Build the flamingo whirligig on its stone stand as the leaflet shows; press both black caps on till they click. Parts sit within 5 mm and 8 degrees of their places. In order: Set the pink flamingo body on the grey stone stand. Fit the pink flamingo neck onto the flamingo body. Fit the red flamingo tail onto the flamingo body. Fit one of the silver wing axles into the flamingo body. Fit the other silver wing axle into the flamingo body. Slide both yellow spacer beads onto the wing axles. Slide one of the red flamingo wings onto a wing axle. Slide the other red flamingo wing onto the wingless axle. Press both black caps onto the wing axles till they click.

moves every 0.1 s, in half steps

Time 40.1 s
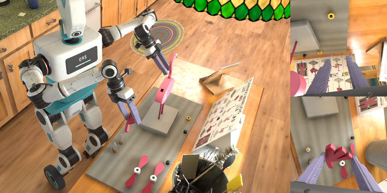C541 R506730474542590486557462427067e411703473 L553739577560574471541502591041e526705668

R537442545534544470500
R537442545534544470500
R539442547534544470500
R539442545534544470500
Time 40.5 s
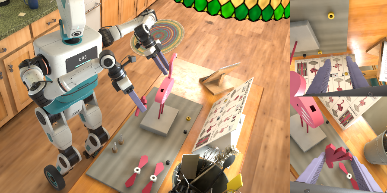C541 R514719483556582491526473407067e412701474 L553739576560574471541502591041e526705668

R539442545534542470500
R539444545534542470500
R539444545536544468500
R539446547536544468500
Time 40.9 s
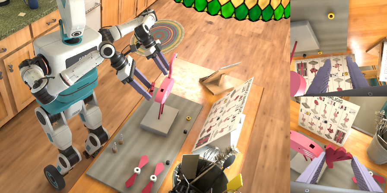C541 R522706493571570490490496401067e415699476 L553739576560574471541502591041e526705668

R542448551534544470500
R546456556531542471500
R544490553525534477500
R537524547518522484500
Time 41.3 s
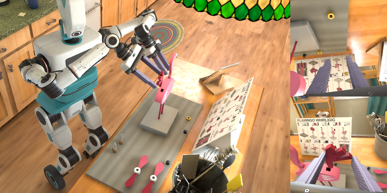C541 R533700506580557481462525411067e421696482 L553739577560574471541502591041e526705668

R521534527509510491500
R505526507
R498514500502500500500
hold
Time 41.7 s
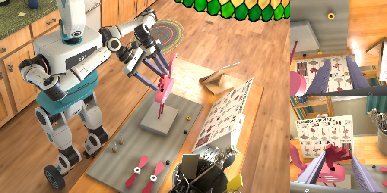C541 R534704508581555481460528413067e423699482 L553739576560574471541502591041e526705668

R500500500
hold
hold
R500504500
R500510500
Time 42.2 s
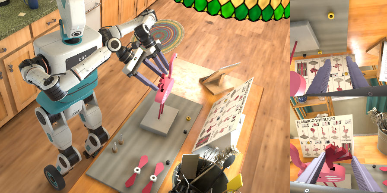C541 R534705508581555481460528413067e423699482 L553739577560574471541502591041e526705668

R500512498
R500512498498500498500
R500512498
R500512498
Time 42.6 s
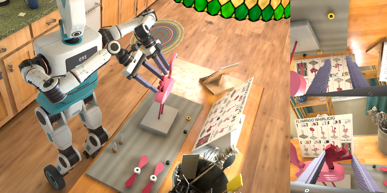C541 R534707507582554480460528413067e423701481 L553739576560574471541502591041e526705668

R500512500
R500514502
R500518502
R502522502
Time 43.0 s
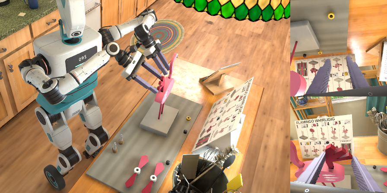C541 R534709507582553480461529413067e422702480 L552739577560574471541502591041e526705668

R502500500500500500500
R502484500500500500500
hold
hold
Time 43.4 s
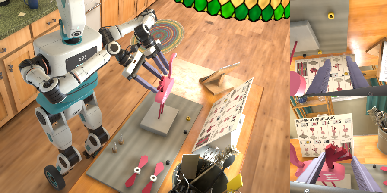C541 R534708507582554481460528413067e423701481 L553739577560574471541502591041e526705668

hold
hold
hold
hold
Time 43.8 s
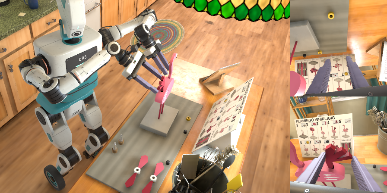C541 R534708507582554481460528413067e423701481 L553739577560574471541502591041e526705668

hold
R500500500500500502500
R500494500
R502492500
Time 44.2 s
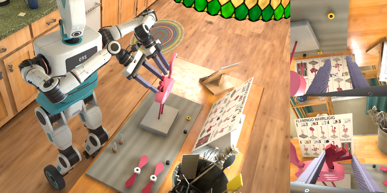C541 R534707507581555481460528413067e423701481 L553739576560574471541502591041e526705668

hold
hold
R500506500
R500510500
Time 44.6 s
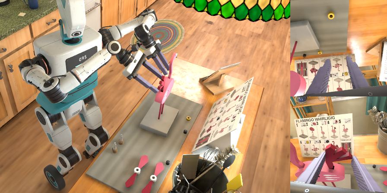C541 R534708507581555480460528413067e423701481 L553739577560574471541502591041e526705668

R500512500
R500512500
R500512500
R500512500
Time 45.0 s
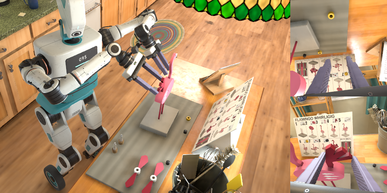C541 R534710507581555480460528413067e423702480 L553739576560574471541502591041e526705668

R500512500
R500510500502498502500
R500510500
R500510500500500500500
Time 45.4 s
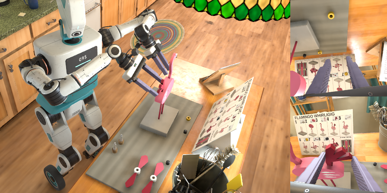C541 R534712507581556482461528412067e423703480 L553739576560574471541502591041e526705668

R500512500
R500512500
R500512500
R498512500
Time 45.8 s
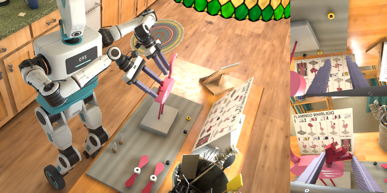C541 R534715507581555481461528412067e423705479 L553739576560574471541502591041e526705668

hold
R500502500
hold
hold
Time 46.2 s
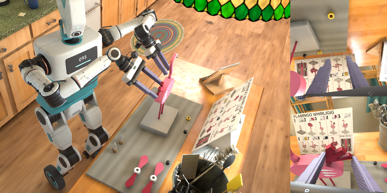C541 R534716507581555481461528413067e423705479 L553739577560574471541502591041e526705668

hold
hold
R500502500500500500523
hold
hold
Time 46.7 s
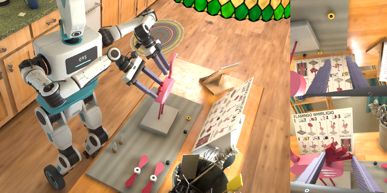C541 R534716507581555481461528413067e422705479 L553739577560574471541502591041e526705668

hold
hold
R500498500
hold
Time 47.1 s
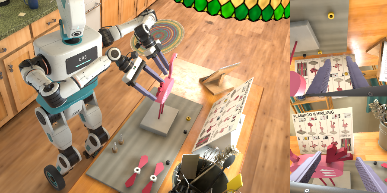C541 R534716507581555481461528413090e423705479 L553739576560574471541502591041e526705668

R494494501
R482488502
R461480504500498502500
R441480501498494504500
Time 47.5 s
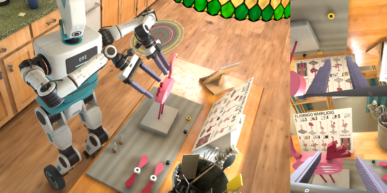C541 R528713508581556482461528412090e420704478 L553739576560574471541502591041e526705668

R419506485493486509500
R407538465490478515460
R413568448488472519460
R428586441486470519460
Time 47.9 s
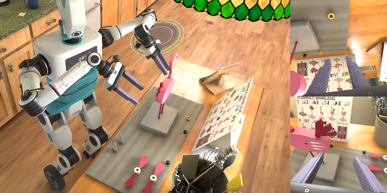C541 R510722500577563490475516405067e404709469 L552739576560574471541502591041e526705668

R440598441486470520462
R446604442488470521500
R452610446488470521500e431542486
R459612455488472519500
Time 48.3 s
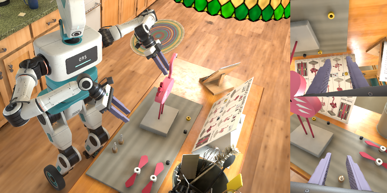C541 R499745488569573500495504400040e387720464 L553739576560574471541502591041e526705668

R471604471490478513500
R484590482493486509500
R493558491
R498528498
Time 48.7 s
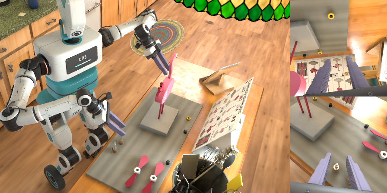C541 R496761484565576503504500400040e381727463 L553739576560574471541502591041e526705668

R500510502
hold
hold
R500508498
R500518498
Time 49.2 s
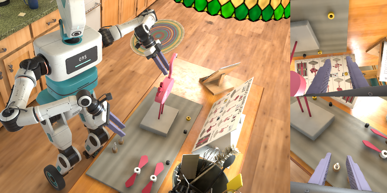C541 R496763484565576503504500400040e381728463 L553739577560574471541502591041e526705668

R500530498500498500500
R500538500
R500540500
R500538500
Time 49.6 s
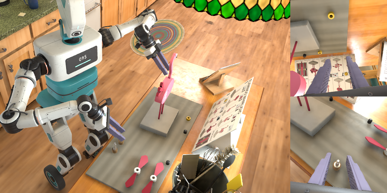C541 R496770484565576503505500400040e380731464 L553739576560574471541502591041e526705668

R498528500
R498516500
R500506500
hold
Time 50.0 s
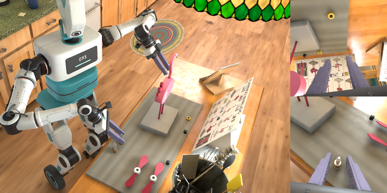C541 R496775484565576503505500400040e380733464 L553739576560574471541502591041e526705668

hold
R500500500500500502460
hold
hold
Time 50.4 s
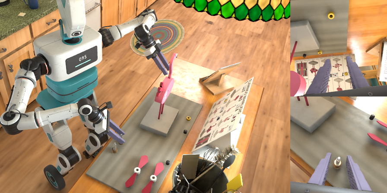C541 R496775484564577503505500400040e380733464 L553739577560574471541502591041e526705668

hold
hold
hold
hold
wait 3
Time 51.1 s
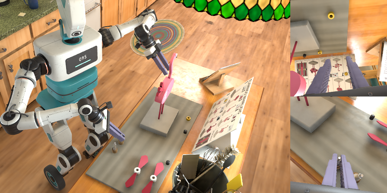C541 R496775484564577503505500400009e380733464 L553739576560574471541502591041e526705668

R500490500
R500476500
R500458500
R502442502496498500500
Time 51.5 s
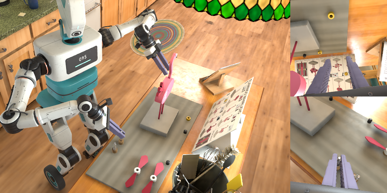C541 R496770484564577503505500400009e381731464 L553739576560574471541502591041e526705668

R504428515484486496500e510462497
R509420527469474492500
R510432537459466491500
R513448542455462491500
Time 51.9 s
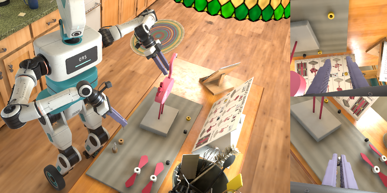C541 R497754489567574498521479405009e384723463 L553739577560574471541502591041e526705668

R515458544453460491500
R517462548453460491500
R516466554453460491500
R518470554453460489500
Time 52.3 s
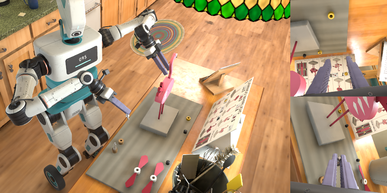C541 R501745501575566494546442433009e390719464 L553739577560574471541502591041e526705668

R518472556453460489500
R518474556453460489500
R519476559453460491500
R521476559453460491500e533472512
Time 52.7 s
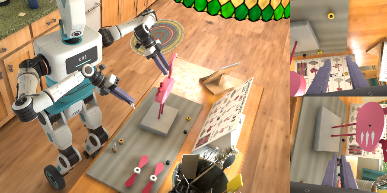C541 R505739514581558495555421474009e396715466 L553739576560574471541502591041e526705668

R523476559453462491500e533470512
R523478559455460489500e532474516
R526478557453460489500
R530478554453460489500
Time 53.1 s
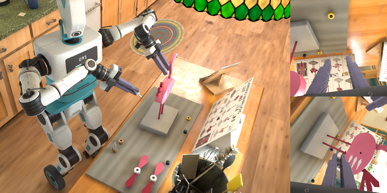C541 R511734527586550501549415521009e403709469 L553739576560574471541502591041e526705668

R536480552453460491500
R543482547455462491500
R561484531459466491500
R573486514467472492500
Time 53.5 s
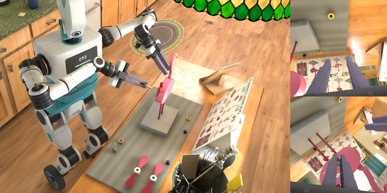C541 R522730535588546509533426559009e411704473 L553739577560574471541502591041e526705668

R558492501480482496500
R533498492
R513498493
R504500498
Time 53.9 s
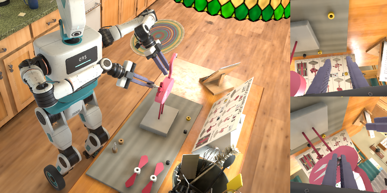C541 R529730534588545511529429564009e415703475 L553739576560574471541502591041e526705668

hold
hold
hold
R504500496
R509500495498500500500
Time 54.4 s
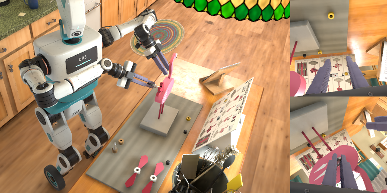C541 R530730534588545511529429564009e415703475 L553739576560574471541502591041e526705668

R511500495
R509500495
R509500495
R511500493
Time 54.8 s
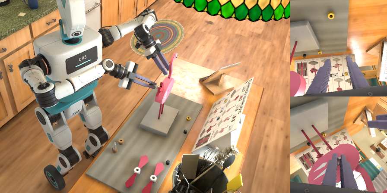C541 R532730533588546510529429565009e416703476 L553739576560574471541502591041e526705668

R511500495
R510500497
R511500495
R511500495
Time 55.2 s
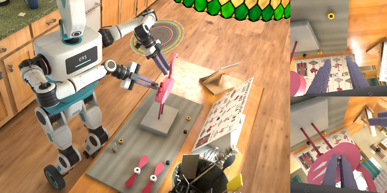C541 R534730532588546510529429565009e417703476 L553739577560574471541502591041e526705668

R511500495
R511500495
R506500497
R502500498
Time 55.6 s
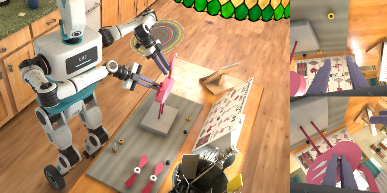C541 R536730531588546510529429565009e418704477 L553739576560574471541502591041e526705668

hold
hold
R500500500500502500523
hold
hold
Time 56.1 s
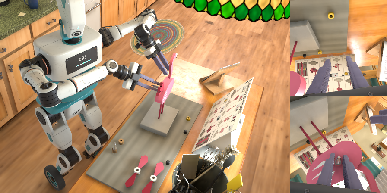C541 R536730531589545510529429564031e418704477 L553739577560574471541502591041e526705668

hold
hold
hold
R496498500e494492499
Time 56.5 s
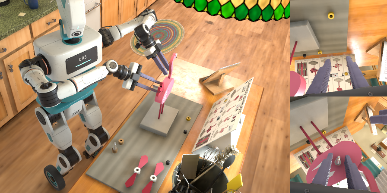C541 R536730531589546510529429565032e418704477 L553739576560574471541502591041e526705668

R488494499
R472486495
R455478493502500500500
R436476481513502506500
